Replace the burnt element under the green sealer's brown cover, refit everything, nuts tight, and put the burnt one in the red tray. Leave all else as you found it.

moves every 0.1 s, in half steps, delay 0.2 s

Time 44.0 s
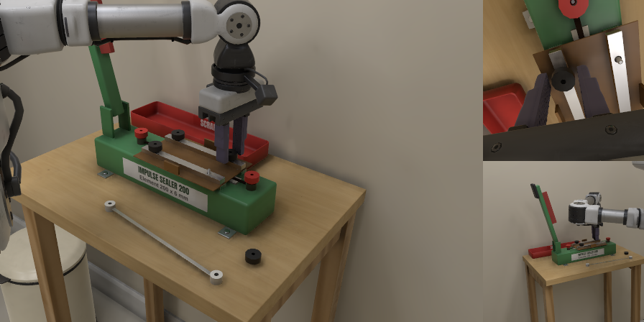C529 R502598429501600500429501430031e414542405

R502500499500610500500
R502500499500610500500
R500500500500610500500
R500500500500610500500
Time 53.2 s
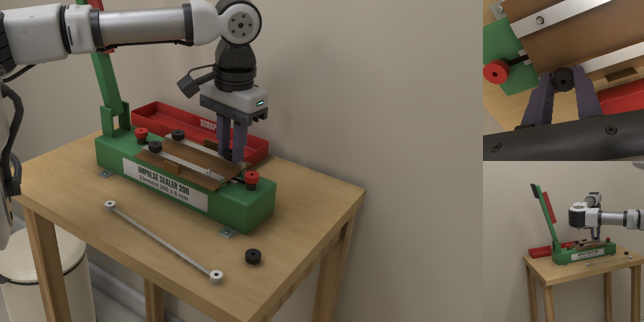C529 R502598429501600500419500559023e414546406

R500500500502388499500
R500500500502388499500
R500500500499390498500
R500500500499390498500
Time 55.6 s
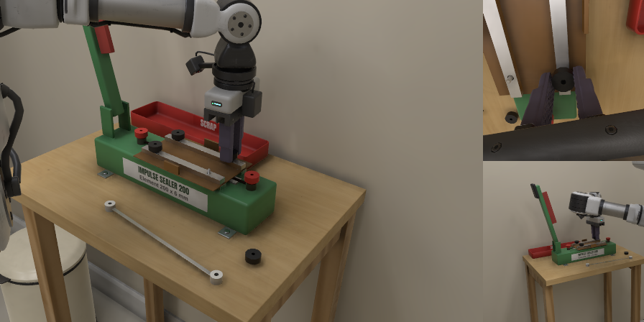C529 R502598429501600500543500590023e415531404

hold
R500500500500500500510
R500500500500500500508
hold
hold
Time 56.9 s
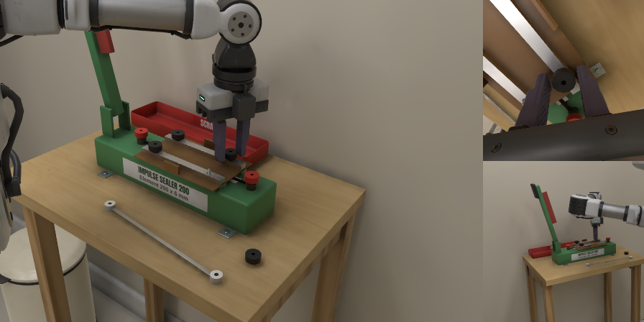C529 R502598429500600500590499543031e415534404

R500500500500610500500
R500500500500610500500
R500500500500612500500
R500500500500612500500e500522503
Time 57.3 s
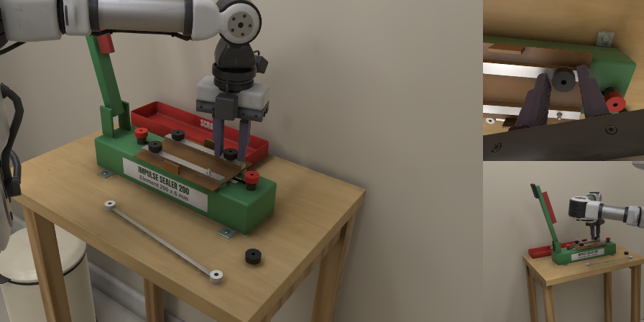C529 R502598429501600501596500472031e414537405

R500500500500610500500
R500502500500610500500
R500500500500610500500
R500500500500610500500
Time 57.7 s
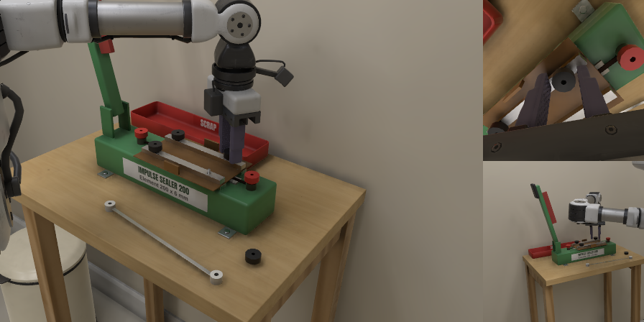C529 R502598429501600501534500406031e414541405

R500500500500610500500
R500500500500610500500
R500500500500610500500
R500500500500612500500
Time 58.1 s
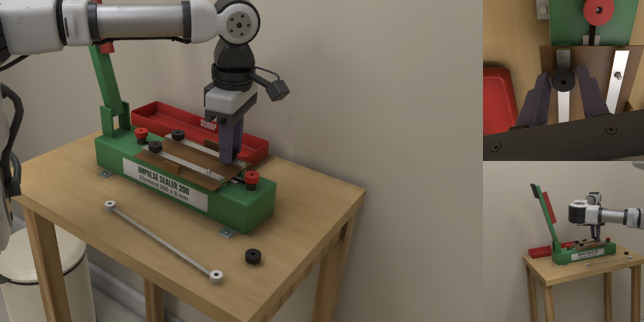C529 R502598429501600501454501411031e414542405

R500500500500612500500
R500500500500610500500
R502500499500610500500e501514502
R502500499500610500500
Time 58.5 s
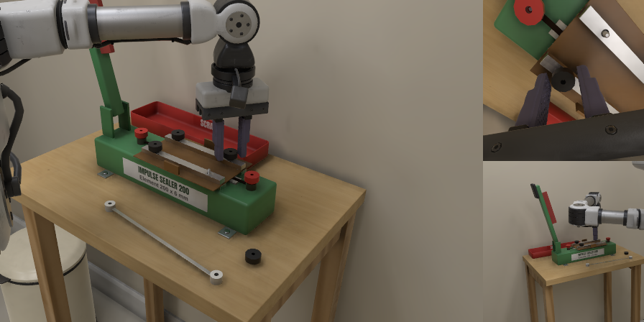C529 R502598429502600500403502475031e414544405

R500500500501610502500
R498500501501610502500
R500500500500604500500
R500500500500564500500
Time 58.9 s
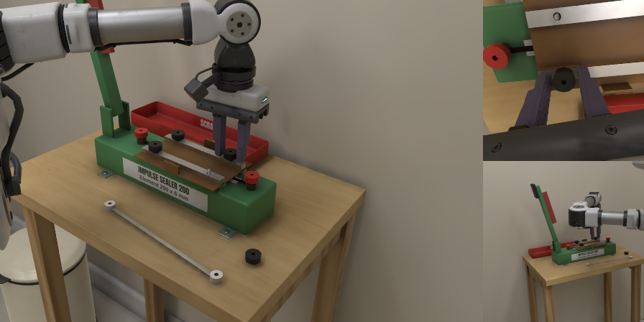C529 R502598429501600500417501555031e414546406

R500500500500522500500
R500500500500504500500
R500500500500500500469
hold
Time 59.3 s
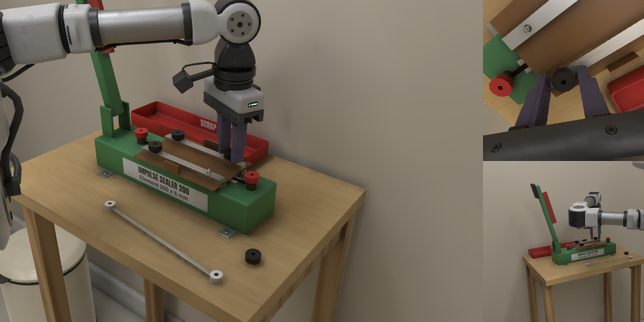C529 R502598429501600500444501583031e414546406

hold
hold
R500500500500492500500
R500500500500456500500
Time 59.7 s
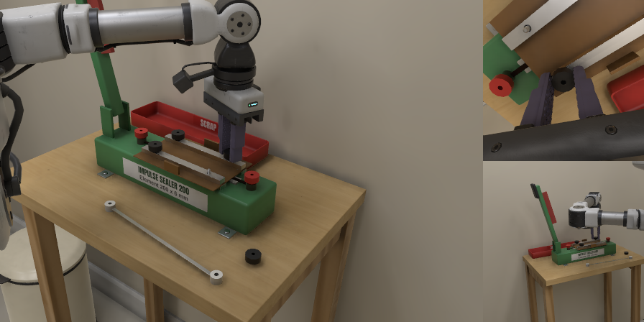C529 R502598429501600500444501583023e414546406

R500500500500418500500
R500500500500400500500e500502500
R500500500500396500500
R500500500500394500500
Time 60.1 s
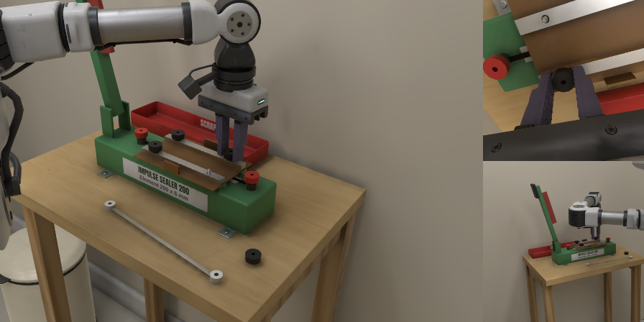C529 R502598429501600500415501553023e414546406

R500500500500394500500
R500500500500396500500
R500500500500396500500
R500500500500396500500
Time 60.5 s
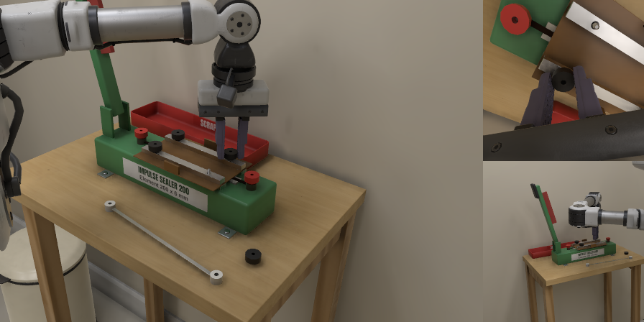C529 R502598429501600500403501477023e414545406

R500500500500396500500
R500500500500394500500
R500498500500394500500
R500498500500396500500e503494500
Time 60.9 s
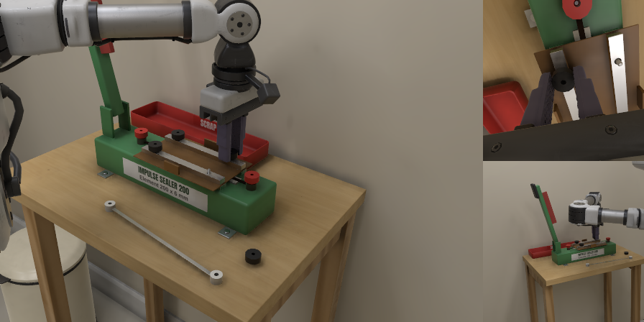C529 R502598429501600501448501415023e414543405

R500496500500396500500
R500496500500396500500
R500496500500396500500
R500494500500394500500
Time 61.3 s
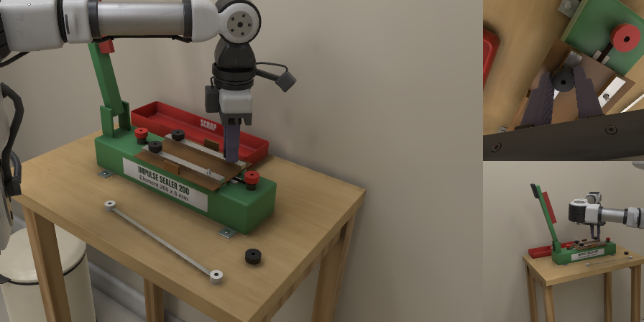C529 R502597429501600501524500403023e414541405

R500494500500402500500
R500494500500440500500
R500498500500478500500
hold
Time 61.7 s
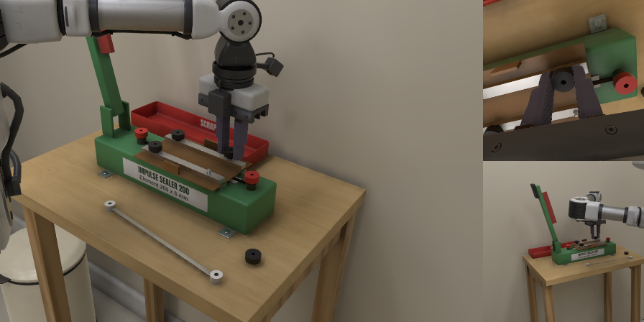C529 R502597429501600501582500443023e414538405

hold
R500496500
R500490500500502500500
R500486500500508500500
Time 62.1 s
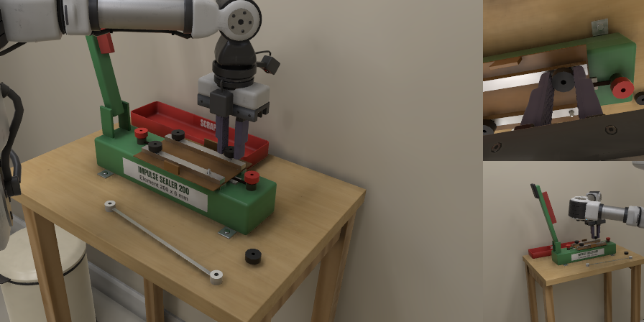C529 R502596429501600501585500447023e414537405

R500484500500516500500
R504482495500526500500
R512480489500532500500
R521484479500536500500
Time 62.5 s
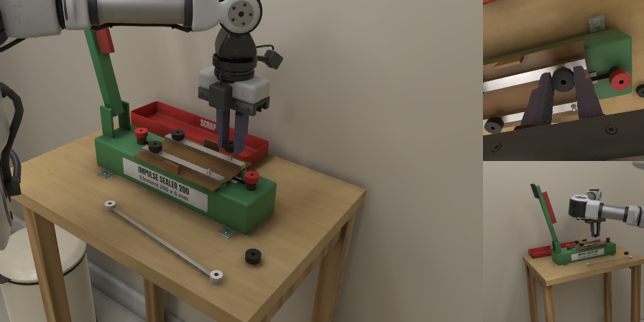C529 R502593429501600501580500440023e414536405

R530488470500536500500
R535494463500536500500e524504509
R537498462500536500500e527506509
R538500461500536500500e533504510
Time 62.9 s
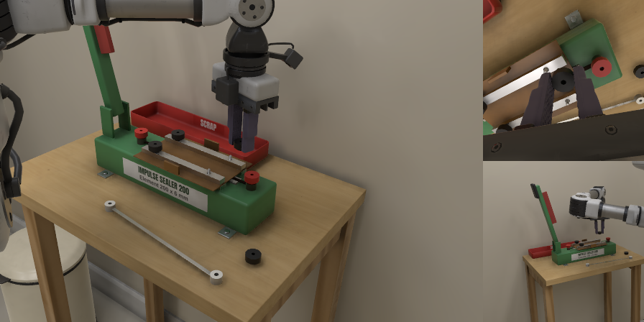C529 R507590424501600501561500421023e417535405

R538500461500536500500e533504510
R540500460500536500500
R538502461500536500500
R538510464500536500500
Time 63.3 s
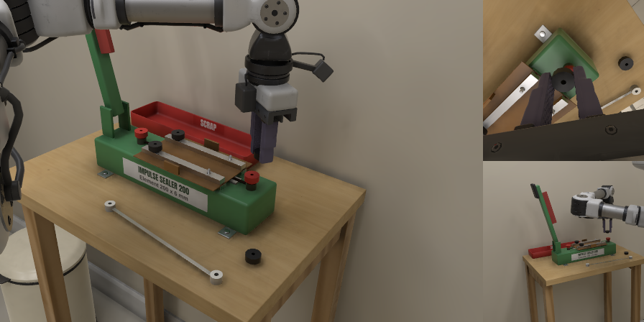C529 R515590416501600501540500408023e424536408

R535522466500536500500
R525536473500536500500
R517544482500536500500
R508550491500536500500
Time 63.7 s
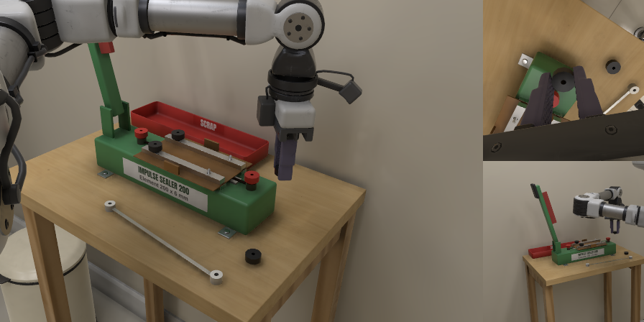C529 R523593407501600501510501400023e431537409

R503552498500536500500
R502550499500536500500
R502546499500536500500
R500540500500536500500
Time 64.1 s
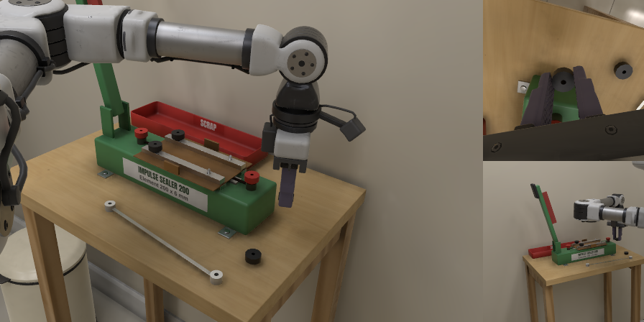C529 R525603406501600501486501401023e434543410

R500534500499534498500
R498530501500534500500
R498526501500534500500
R500522500500524500500
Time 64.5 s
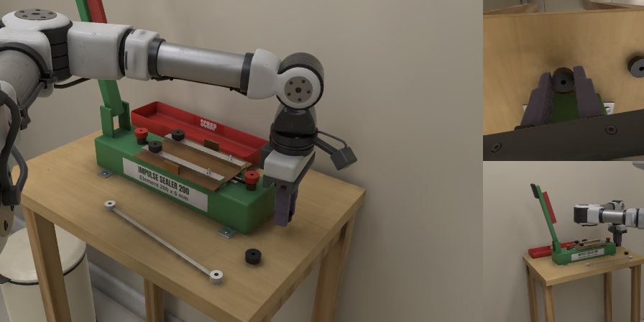C529 R525613405501600500457501410023e434548411

R500518500500512500500
R500512500
R500508500
hold
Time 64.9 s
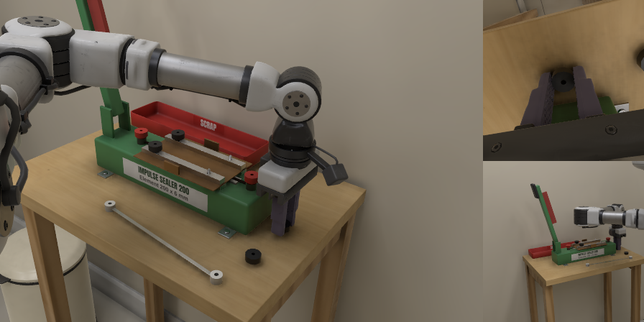C529 R525617405501600500443501418023e434550411

R500502500
hold
hold
R500502500500500500513
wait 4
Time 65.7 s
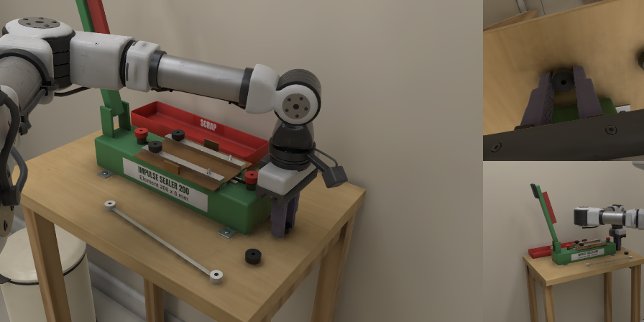C529 R525618406501600501443501418023e434551411

hold
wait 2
R500484500500504500500
R500466500500508500500e497492500
R500442500500518500500
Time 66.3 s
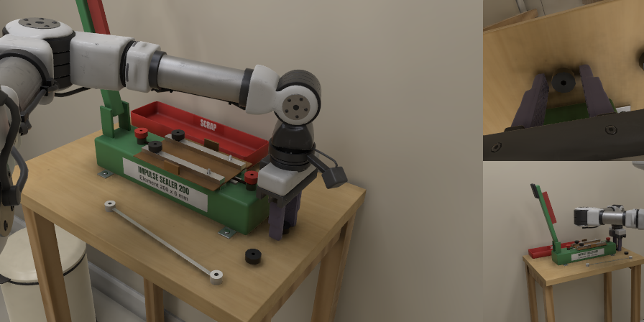C529 R525618405501600500443501418036e434551411

R500422500500528500500
R492408506500532500500
R481410515500534500500
R461436535500534500500
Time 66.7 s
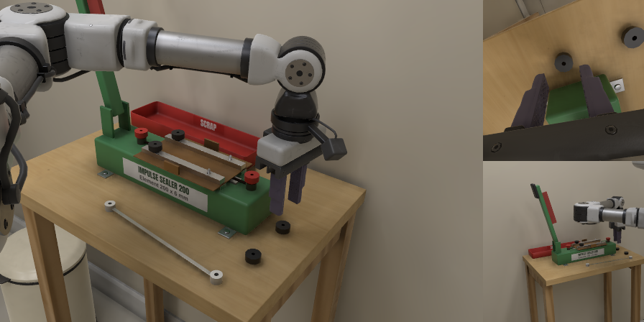C529 R525604406501600501431501428036e433546410

R439464552500532500500
R426486561498532501500
R423496564498534501500
R424500565500534500500
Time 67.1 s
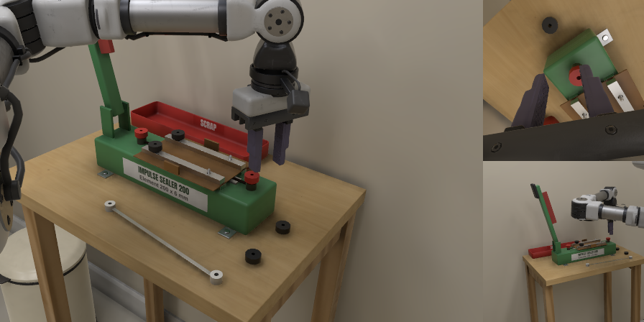C529 R515592414502600501415502448036e425539408

R423502564500534500500
R421502565500534500500
R423500564501534502500e454512480
R429500559501534502500e465514484
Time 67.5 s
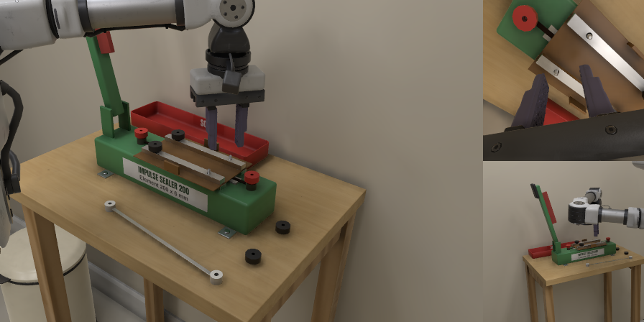C529 R498591429502600500404502471036e411541404

R437502553500534500500
R448502544500534500500
R457502535500534500500
R471502525501534502500
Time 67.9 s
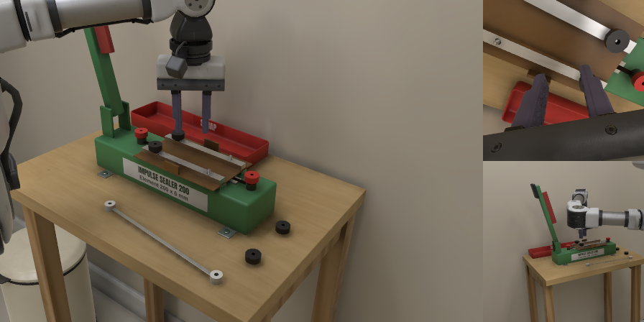C529 R483592441502600500400502497036e403544400

R484504515501530502500
R492504506500518500500
R497502502500506500500
hold
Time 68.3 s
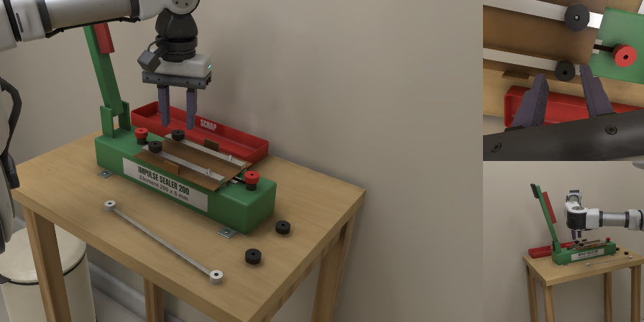C529 R478592446501600500402501520036e400545399

hold
R502512499
R503526500
R501528502
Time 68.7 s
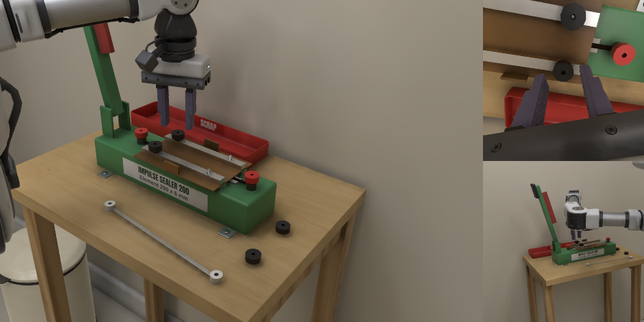C529 R478593447501600500402501521036e400545399

R501520502
R500510500
hold
hold
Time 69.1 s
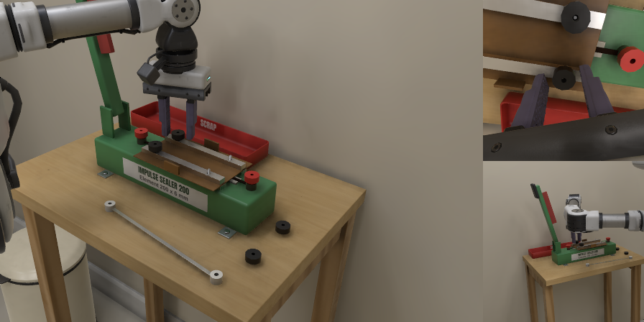C529 R478598447501600500402501521036e400547399

R500500500501500502464
hold
hold
hold
hold
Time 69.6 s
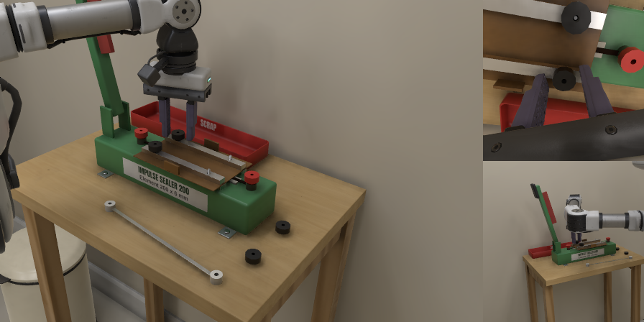C529 R478598447500600501402500521029e400547399

hold
R502500499500492497500
R502500499500480497500
R502500499500454500500
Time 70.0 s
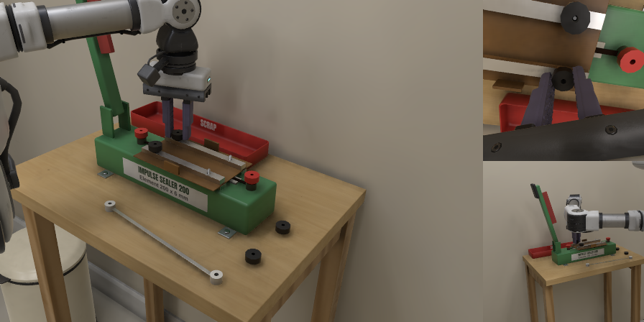C529 R478598447500600501402500520022e400547399

R502500499500420500500
R502500499500400500500
R502500499500394500500
R502500499500392500500
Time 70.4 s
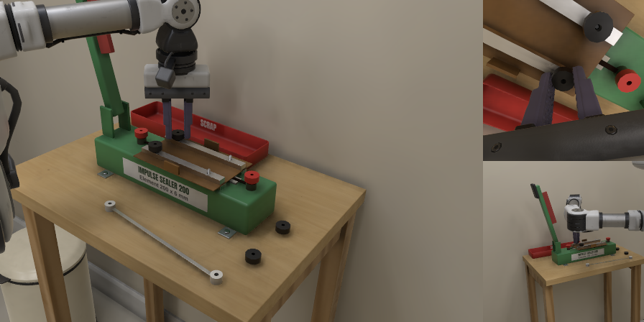C529 R478598447501600501403501477022e400547399

R502500499500392500500e500502500
R502500499500394500500
R502500499500394500500
R502500499500392500500
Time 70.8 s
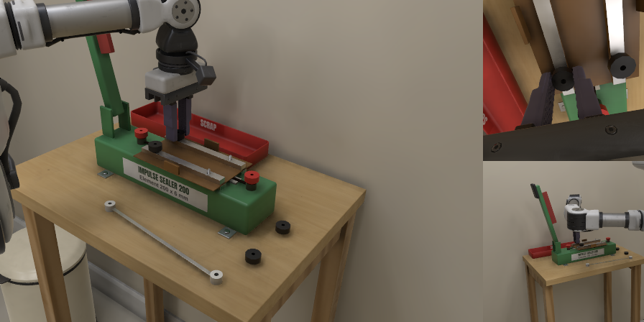C529 R478598447500600500449501414022e400546399

R502500499500392500500
R502500499500392500500
R502500499500392500500
R502500499500394500500
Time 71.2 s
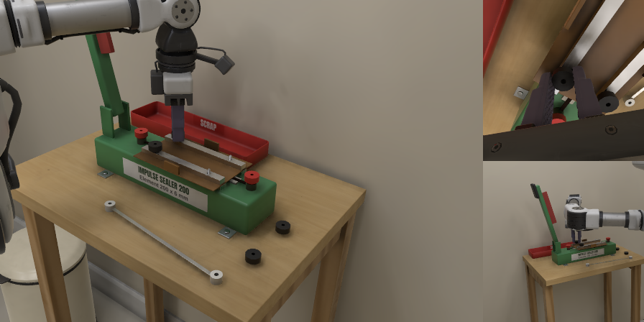C529 R478598447501600500527500404022e400545399

R502500499500394500500
R502500499500394500500e500500500
R502500499500394500500
R502500499500394500500
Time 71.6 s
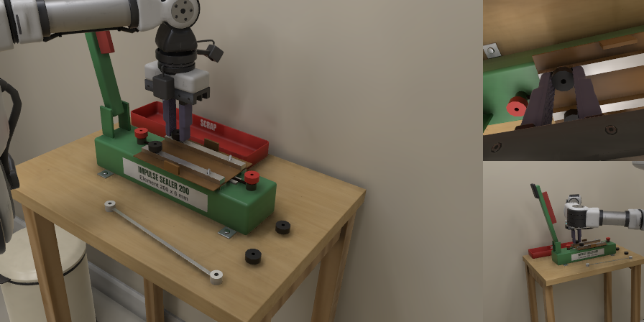C529 R478598447501600500588499453022e400543399

R502500499500392500500
R500500500500392500500
R500500500500394500500
R500500500500394500500
